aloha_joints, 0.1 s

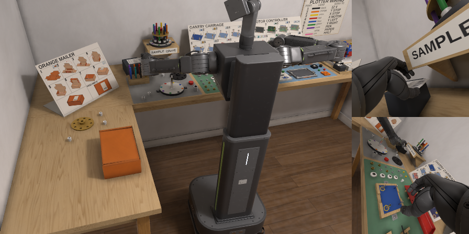R joints 52 93 -55 138 91 -38 -3, 392 -224 1017, 14 15 -98, 65 73 20, 36, tips 12 15 105, 17 64 105, 4 64 105, -11 64 103, -23 66 92. L joints 65 51 -90 78 -22 -66 136, 692 417 948, 78 26 -57, -33 -59 -74, 30, tips 13 -18 104, 20 -60 105, 5 -60 105, -8 -34 56, -18 -33 50. Torso joints 720. Base. Camera -1164 564 1769, 80 -16 -57, -19 -98 1
[1.130, 0.888, -1.564, 1.359, -0.389, -1.144, 2.374, 0.37, 0.013, -0.018, 0.104, 0.020, -0.060, 0.105, 0.005, -0.060, 0.105, -0.008, -0.034, 0.056, -0.018, -0.033, 0.050, 0.909, 1.617, -0.960, 2.408, 1.596, -0.663, -0.061, 0.44, 0.012, 0.015, 0.105, 0.017, 0.064, 0.105, 0.004, 0.064, 0.105, -0.011, 0.064, 0.103, -0.023, 0.066, 0.092, 0.720, 0.000, 0.000, 0.000]

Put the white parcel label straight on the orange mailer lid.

[1.084, 0.828, -1.565, 1.232, -0.522, -1.127, 2.529, 0.37, 0.013, -0.018, 0.104, 0.020, -0.061, 0.105, 0.005, -0.060, 0.105, -0.008, -0.034, 0.056, -0.018, -0.033, 0.050, 0.909, 1.619, -0.960, 2.409, 1.597, -0.662, -0.062, 0.44, 0.012, 0.015, 0.105, 0.017, 0.064, 0.105, 0.004, 0.063, 0.106, -0.011, 0.064, 0.102, -0.023, 0.066, 0.091, 0.720, 0.000, 0.000, 0.000]
